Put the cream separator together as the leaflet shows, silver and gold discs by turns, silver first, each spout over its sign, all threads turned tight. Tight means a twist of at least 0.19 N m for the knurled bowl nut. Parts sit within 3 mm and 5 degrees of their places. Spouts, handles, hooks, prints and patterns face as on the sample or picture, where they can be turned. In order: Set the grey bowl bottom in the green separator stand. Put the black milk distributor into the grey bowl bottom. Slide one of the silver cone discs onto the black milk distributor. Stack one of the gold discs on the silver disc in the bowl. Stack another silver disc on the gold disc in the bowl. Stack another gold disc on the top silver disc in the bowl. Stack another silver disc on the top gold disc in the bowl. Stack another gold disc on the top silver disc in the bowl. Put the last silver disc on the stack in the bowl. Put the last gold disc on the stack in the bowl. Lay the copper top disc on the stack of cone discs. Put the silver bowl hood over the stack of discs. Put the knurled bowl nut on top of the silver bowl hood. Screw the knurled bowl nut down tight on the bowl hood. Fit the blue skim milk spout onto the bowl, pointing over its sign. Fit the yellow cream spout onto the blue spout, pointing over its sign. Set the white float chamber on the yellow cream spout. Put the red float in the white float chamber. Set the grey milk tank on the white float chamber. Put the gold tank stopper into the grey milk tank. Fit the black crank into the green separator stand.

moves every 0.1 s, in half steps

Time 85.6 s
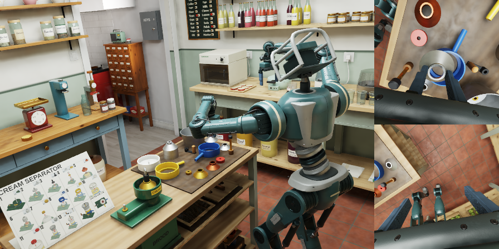C521 R608621720499600500588501548110e677579689 L511682676500600500413500549037e495640606

L435478418
L433478418
L435478416
L435480416
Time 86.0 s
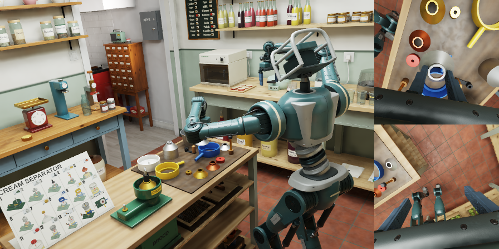C521 R608621720499600500588501548110e677579689 L497677657500600500413500549037e489637587

L435480418
L435478418
L435478418
L435478418
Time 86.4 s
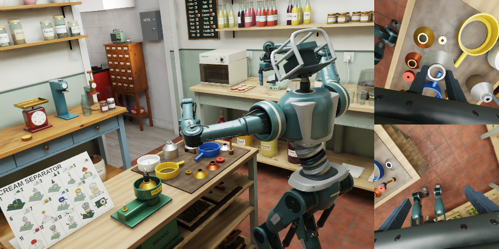C521 R608621720499600500588501548110e677579689 L482673640501600500413501549037e488633569

L435478416
L433478416
L435478418
L435478418
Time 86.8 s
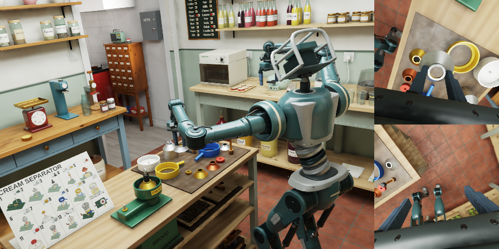C521 R608621720499600500588501548110e677579689 L468668622501600500413501549037e491630554

L435478418
L435478416
L435480416
L435480416
